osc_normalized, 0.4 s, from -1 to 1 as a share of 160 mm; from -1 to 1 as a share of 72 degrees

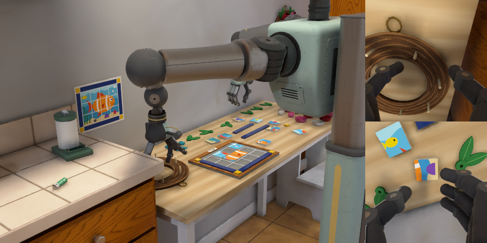R 682 -356 825, 1 0 -100, 16 99 0, 38, tips 0 -29 145, 23 27 146, 0 27 146, -23 27 147. L 380 385 821, 1 -2 -100, -12 99 -2, 60, tips 0 39 145, 23 -101 131, 0 -38 147, -23 -102 129. Base. Camera -686 1192 1410, 72 -62 -32, -66 -75 -3

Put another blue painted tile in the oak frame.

[0.004, 0.000, -0.189, 0.000, 0.000, -0.007, 0.38, 0.000, 0.000, 0.000, 0.000, 0.000, 0.000, 0.000, 0.000, 0.000, 0.000, 0.000, 0.000, 0.000, 0.000, 0.000, 0.000, 0.000, 0.000, 0.05, 0.000, 0.000, 0.000, 0.000, 0.000, 0.000, 0.000, 0.000, 0.000, 0.000, 0.000, 0.000, 0.000, 0.000, 0.000]
